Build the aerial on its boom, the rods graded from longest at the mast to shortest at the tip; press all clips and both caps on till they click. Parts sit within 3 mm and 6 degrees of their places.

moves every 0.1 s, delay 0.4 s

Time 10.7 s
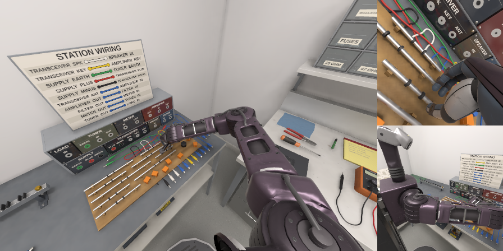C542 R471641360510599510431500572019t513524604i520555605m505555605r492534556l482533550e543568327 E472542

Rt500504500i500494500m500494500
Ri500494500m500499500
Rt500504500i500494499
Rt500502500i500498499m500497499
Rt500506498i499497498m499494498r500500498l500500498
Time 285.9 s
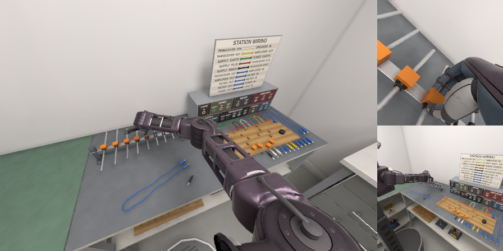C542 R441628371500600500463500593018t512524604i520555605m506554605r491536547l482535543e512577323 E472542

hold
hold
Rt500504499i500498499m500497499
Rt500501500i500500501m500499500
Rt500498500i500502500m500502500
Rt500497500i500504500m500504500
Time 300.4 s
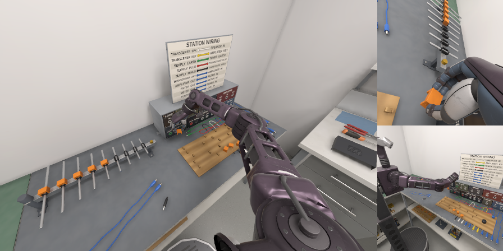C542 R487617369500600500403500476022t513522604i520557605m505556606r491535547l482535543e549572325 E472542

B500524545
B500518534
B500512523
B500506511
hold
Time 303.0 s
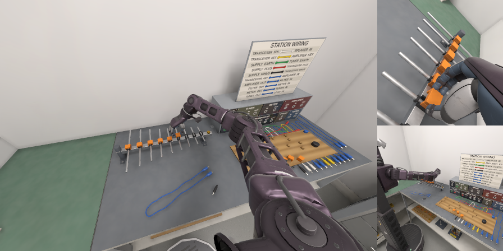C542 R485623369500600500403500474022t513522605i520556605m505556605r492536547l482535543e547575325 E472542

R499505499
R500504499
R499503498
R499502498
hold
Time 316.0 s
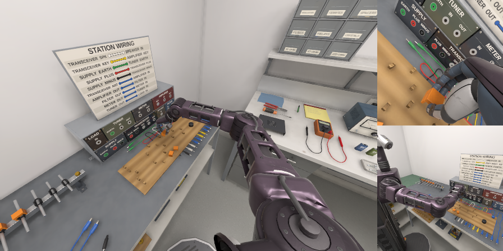C542 R464618366501600500411501547018t512523604i519554605m505554605r492534549l482534544e544573326 E472542

R455500475500509500500
R461499477501507500500
R468499479501506501500
R474499482500505501500
R480500485500504500500
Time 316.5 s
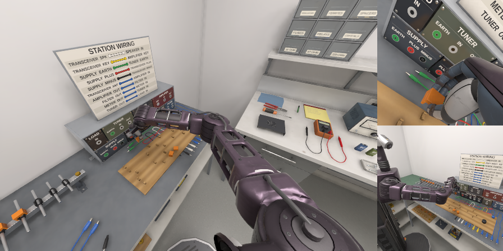C542 R435618355500600500422500563018t512523604i520554606m505554605r492535548l482535543e519573325 E472542

R485499489501503500500
R492499493
hold
R500500499
hold
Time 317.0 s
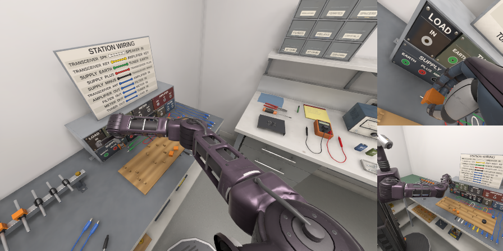C542 R418618345500600500429500571018t512523604i520554606m505554605r492535548l482535543e502574320 E472542

B500501501
B498508505
B496520512
B492534521
R495499495500500499500 B489546529
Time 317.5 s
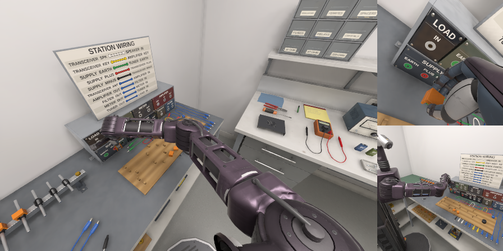C542 R416618344500600501430499572018t512523604i520554606m505554605r492535548l482535543e500574319 E472542

B488554534
B487557535
B487556535
B488550532
R503499500 B490542527
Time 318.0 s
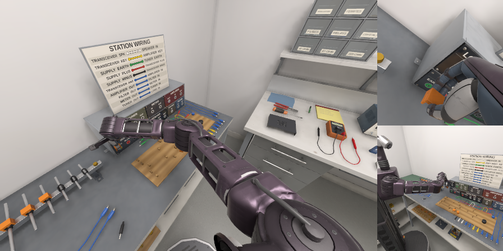C542 R415618343500600500430500572018t512523604i520554606m505554605r492535548l482535543e499574318 E472542

B493530519
B496516510
hold
hold
hold
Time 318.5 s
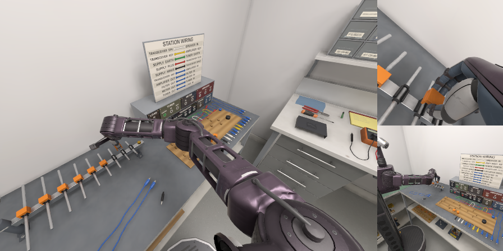C542 R417618344501600500430500572018t512523604i520554606m505554605r492535548l482535543e501574320 E472542

hold
hold
hold
hold
hold
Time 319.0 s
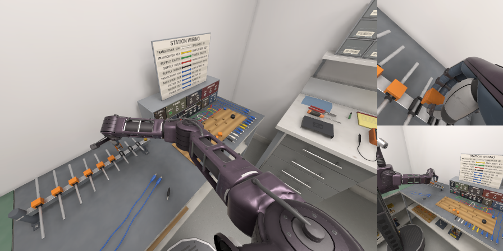C542 R416618344500600500430500572018t512523604i520554606m505554605r492535548l482535543e499574319 E472542

R501507498
R501514496
R500515497
R500512498
R500509499
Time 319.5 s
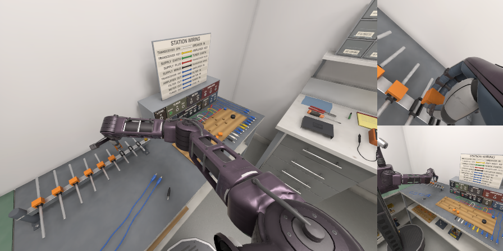C542 R416618344500600500430500572018t512523604i520554606m505554605r492535548l482535543e500574319 E472542

R500508499
R499507498
R499507498
R500506499
R500505499
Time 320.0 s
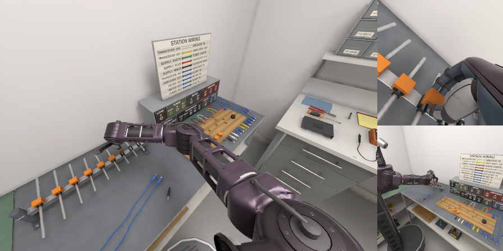C542 R417624343500600500430500572018t512523604i520554606m505554605r492535548l482535543e500578318 E472542

hold
R500500499
hold
hold
Rt501507499i499497499m500497499r500501499
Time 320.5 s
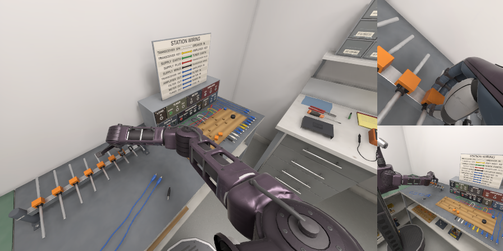C542 R416628343500600500430500572018t512523604i520554606m505554605r492535548l482535543e500580317 E472542

Rt500502500i500499500m500499500r500501500
Rt500499500i500501500m500501500r500499500
Rt500497500i500503500m500503500r500499500
Rt500496500i500504500m500504500
hold
Rt501500500i500503500m500503500r500500503l500499503
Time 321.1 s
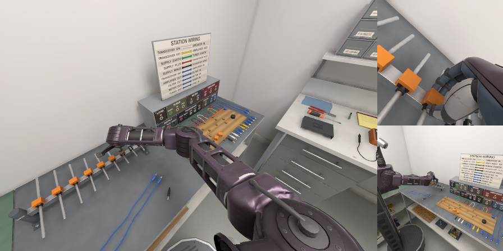C542 R416628343500600500430500572019t512522605i520554606m505554605r492535547l482535543e500580317 E472542

hold
R500499499r500499506l500499505
R500494499l500499503
R500489499
R500490498r500500502l500500501
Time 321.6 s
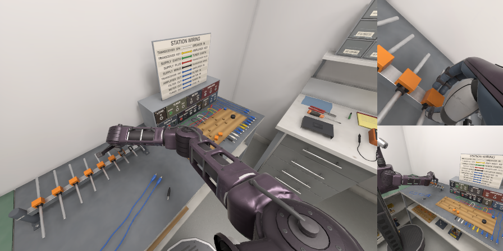C542 R416628343500600500430500572027t512519605i520558606m505559606r492534548l482534543e500580317 E472542

R500494498l500500501
Rl501500501
Rl501500501
Rl500500501
Rt500505500i500494500m500494500l500500501
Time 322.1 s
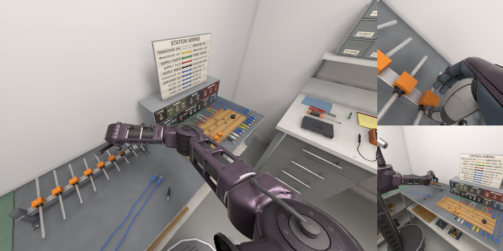C542 R417625343500600500430500572027t513520605i520559606m505560606r492533554l482533548e500579318 E472542

hold
Rt500505500i500493500m500494500
Rt500504500i500493500m500494500
Rt500505500i500493500m500494500
Rt500505500i500493500m500494500
Rt500505500i500493500m500494500
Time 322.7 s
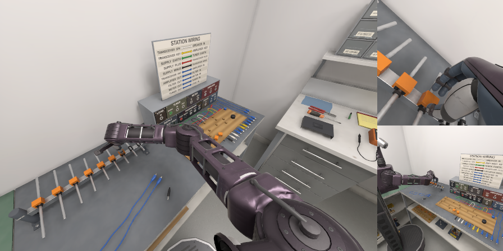C542 R417625343500600500430500572018t513524605i520554606m505554606r492533555l482533550e501578318 E472542

Rt500505500i500494499m500494499
Rt500505500m500495499
Rt500505500
R500501499t500504498i499498499m500498499
R500503499t501509496i498496498m499495498r500501498l500500498
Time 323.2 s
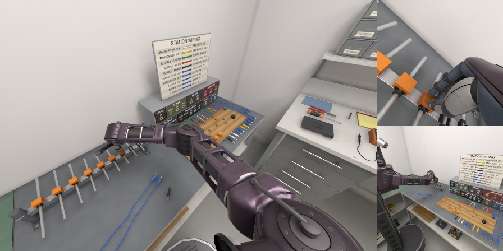C542 R417625343500600500430500572002t513531605i520544606m505545606r492533555l482533550e501578318 E472542

R500505499t500506498i499497499m500497499r500500497
R500506499t500504499
R500508499t501508498i499496499m500497499r500500498l501500498
R500511499t501508497m499496498r500500498
R500513499r500500498l501501498
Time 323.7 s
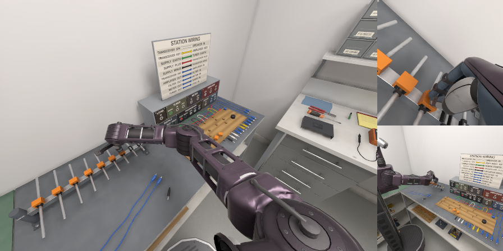C542 R417626343500600500430500572000t513535604i520541605m505541605r492534554l482533549e501579318 E472542

R500516500r500500498l500500498
R500517500r500500498l500500498
Rr500501498l500500498
hold
hold
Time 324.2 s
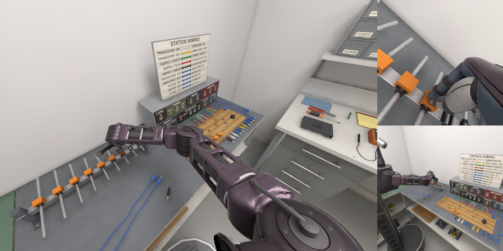C542 R416626344499600501430499572000t512535604i520541605m505540604r492534551l483533546e500580318 E472542

R500503501r499501499l500501499
R502490502
R511479509500502500500e512487510
R523473516500505500500r500501499l500501500e521485513
R537482524500508500500t501502499i500502500m501503500r500500501l500500501e530490514
R545492530500510500500t500491501i502514502m501513501r500498503l501499505e537496513
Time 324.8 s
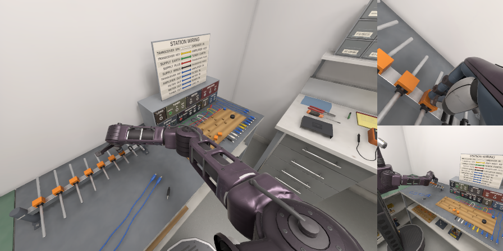C542 R416626343500600500430500572000t513536604i520541605m505541605r492535548l482534543e500579318 E472542

R550498533500511500500t500483501i501518501m501519501r500499504l500499504e540499511
R550500532500511500500t500484501i501518500m500516501r500499504l500499505e540500508
R552500530500512500500t500490500i499511498m500509500e540499506
R552500527500512500500e539498504
R554499525500512499500r500500502
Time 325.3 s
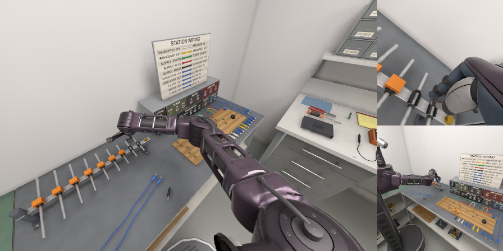C542 R431617354500600500439500579000t513534604i520543606m505545605r491535549l482534545e513575324 E472542

R553499523500511499500
R555499523500512500500r500500502
R555500521500512500500
R556500519500512499500
R556499517500512499500e536494492
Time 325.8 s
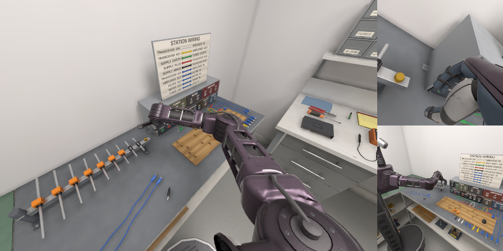C542 R459617369500600500457500590030t513518605i520561606m506561605r492534553l482533549e534574327 E472542

R557499515501512500500e536492491
R557499514501512500500
R558500512500512500500
R559500510500512500500
R559501508500512499500
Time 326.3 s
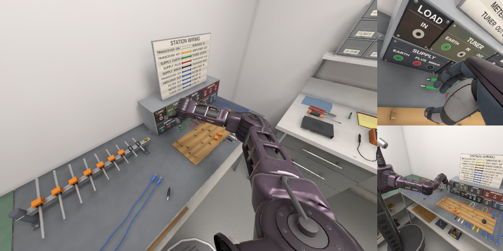C542 R490617381500600500478500598031t513518605i520561606m506561605r492534555l482533549e554573324 E472542

R558502506500512499500
R555506504500512500500
R552511503500511500500
R544518501500509500500
R534522500500507500500
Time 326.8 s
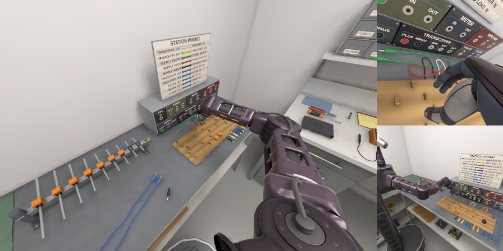C542 R521618388500600500500500600031t513518605i520561606m506561605r492534555l482533549e571570317 E472542

R522524500500504499500
R512524499500502499500e500504499
R505521499
R502515500
R500509499
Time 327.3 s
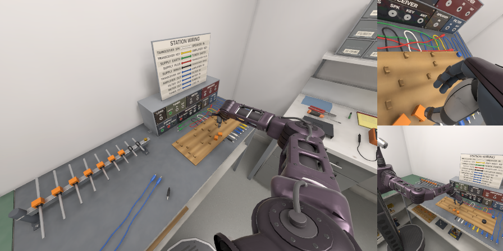C542 R547626389499600500519500598031t513518605i520561606m506561605r492534555l482533550e580570310 E472542

hold
hold
hold
hold
hold
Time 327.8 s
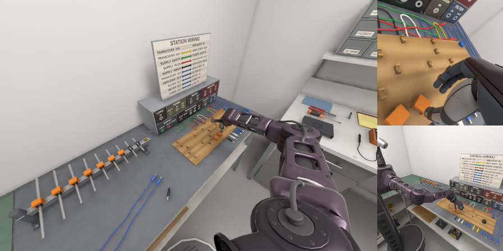C542 R551635389500600500520500598031t513518605i520561606m506561605r492534555l482533550e580572310 E472542

R498499499
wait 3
R500506499
R500512499
R499514499
R499513499
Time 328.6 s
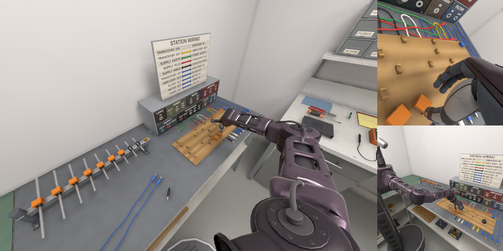C542 R550635389500600500520500598031t513518605i520561606m506561605r492534555l482533550e579572310 E472542

R500511499
R500509499t500506500i500494500m500495500
R499506499
R499504499t500506500i500494500m500494500
Rt500505500i500494500m500494500
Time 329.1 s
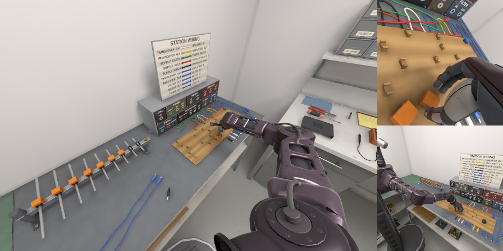C542 R550642389500600500520500598031t513518605i520561606m506561605r492534555l482533549e578574311 E472542

Rt500499500i500498500m500494500
Rt500504499i500497499m500498499
Rt501510497i499496498m499497498r500500498l501500499
Rt501512497l501500498
Rt501512497i499495499m500496498r500500497
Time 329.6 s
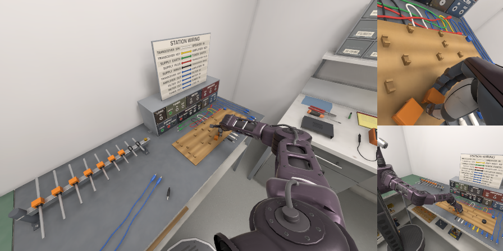C542 R550644390500600500520500598019t513523605i520555606m506555606r492534555l482533549e577576311 E472542

R499498499l500500498
R499489499t500510498r500500498l500500498
R499479499r500500498
R496468499500499500500r500500498l500501498
R490460499500498500500
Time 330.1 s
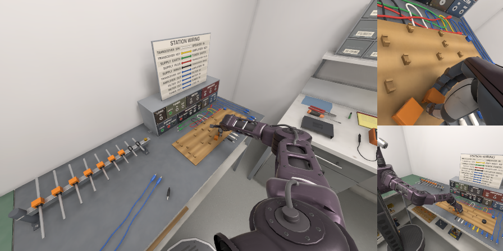C542 R550644389500600500520500598018t513524605i520554606m505554605r492534553l482533548e577576311 E472542

R475458498500495500500t501510497r500501498l500501498
R461462497500492500500
R449470497500489500500e486495511
R442480495500488500500r500501499l500501499e479498515
R439488493500487500500e475501516
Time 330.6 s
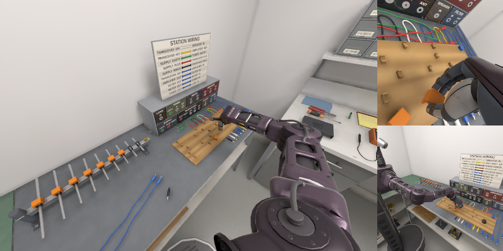C542 R547630389500600500518500598018t512524605i520554606m506554605r492533550l482534545e580571311 E472542

R439493491500487500500e473504515
R438497489500486500500e471505514
R439499487500486500500r500501499
R440499485500487501500
R440499484500487501500
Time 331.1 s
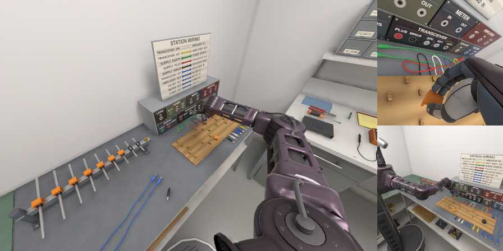C542 R519618387500600500497500600018t512524604i520554606m506554605r492535548l482535543e571569317 E472542

R441499482500487500500
R442500480500487500500e465502508
R442500478501487500500e464501506
R442499477501487500500e462502504
R444499475500487500500e462502502
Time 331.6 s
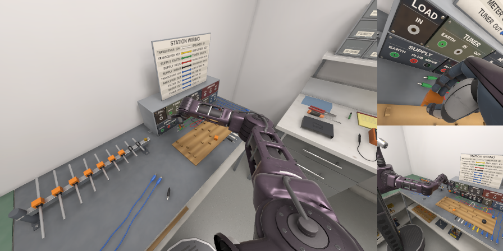C542 R486617380500600500472500596018t512524604i520554606m506554605r492536547l482535543e554573324 E472542

R445500474500488501500e462502500
R446499472500488501500
R450499472500488500500
R456499474500489500500
R461499476500491500500
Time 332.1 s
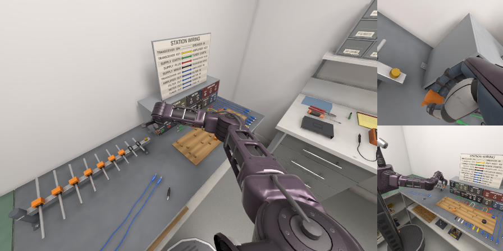C542 R455618369500600500450500587018t512524604i520554606m506554605r492536547l482535543e534574327 E472542

R468499479500493500500
R474500482500494501500
R482502487501496501500
R490503492501498500500
R495502495
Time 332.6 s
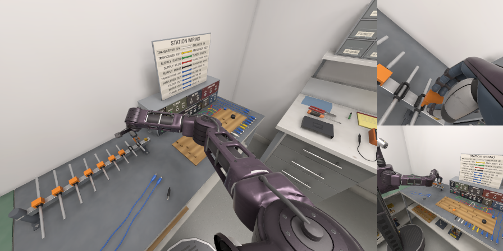C542 R431617356500600500434500575018t512524604i520554606m506554605r492536547l482535543e515574324 E472542

R498501498500499500500
hold
hold
hold
hold
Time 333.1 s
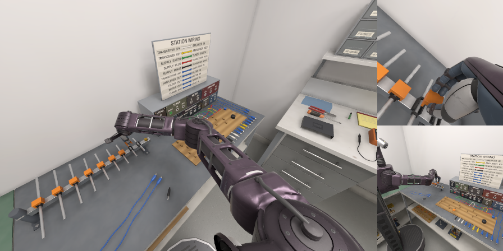C542 R424618351500600500430500572018t512524604i520554606m506554605r492536547l482535543e508575322 E472542

hold
R501500498
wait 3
R500499499497501503500
R500499500494501506500
R500499501492500508500e509502502
R500500500492500508500t502510498m499495499
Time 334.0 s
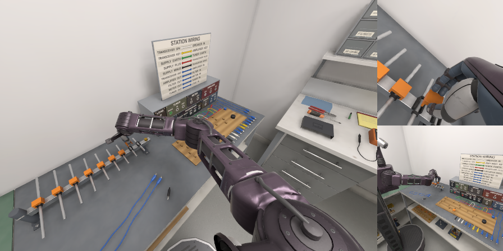C542 R425619351500600500430500571018t512524604i520554606m506554605r492536547l482535543e508576322 E472542

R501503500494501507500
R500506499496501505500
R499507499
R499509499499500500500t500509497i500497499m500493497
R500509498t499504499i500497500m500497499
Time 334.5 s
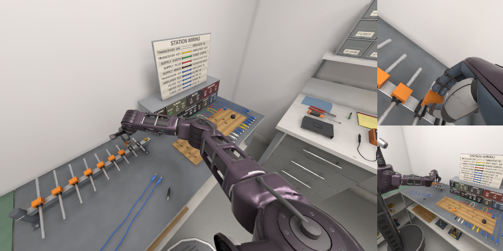C542 R424619351490599490430500572018t513524604i520554606m506555605r492536547l482535543e511577323 E472542

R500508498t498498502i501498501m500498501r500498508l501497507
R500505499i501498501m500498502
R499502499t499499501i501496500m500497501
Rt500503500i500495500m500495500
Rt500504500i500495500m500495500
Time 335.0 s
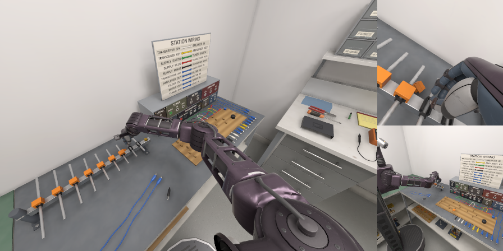C542 R425623351485598486431500572002t514534602i519548604m505549604r492536547l482535543e512580322 E472542

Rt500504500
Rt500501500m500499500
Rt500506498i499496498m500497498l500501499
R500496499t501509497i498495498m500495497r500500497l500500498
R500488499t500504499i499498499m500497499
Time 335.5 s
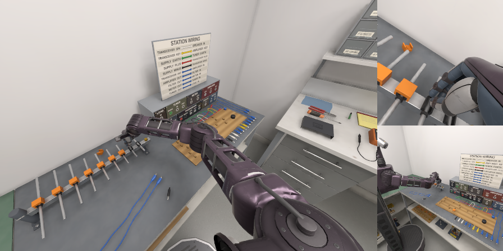C542 R424625351485598486431500572000t513534604i520543606m505544605r492534555l482532550e512581322 E472542

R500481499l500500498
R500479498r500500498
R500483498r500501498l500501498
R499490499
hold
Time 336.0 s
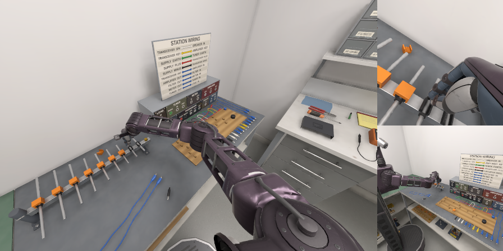C542 R425622351485598486431500572000t512535604i520542605m505542605r492534553l482533548e512580322 E472542

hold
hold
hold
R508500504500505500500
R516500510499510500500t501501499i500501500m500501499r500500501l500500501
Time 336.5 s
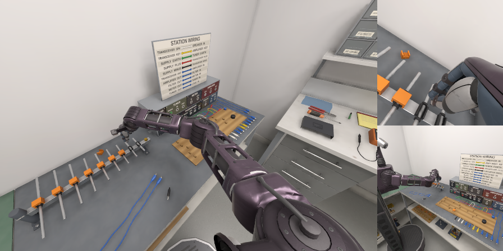C542 R424616351485598486431500572000t512535604i520542605m505542605r492535550l482534546e512577323 E472542

R525499515499514500500t500491500i501510501m500511500r500499502
R532499518499518500500t500482500i501518501m500520500r500499504l500500502
R539499520499523501500t500481500i501519500m500519500r500499504l500500502
R545500522498526501500i499513499m500512500r500500502e531500504
R547500521498527501500r500500501l501499502e530498503
R545499519499526500500e528495502
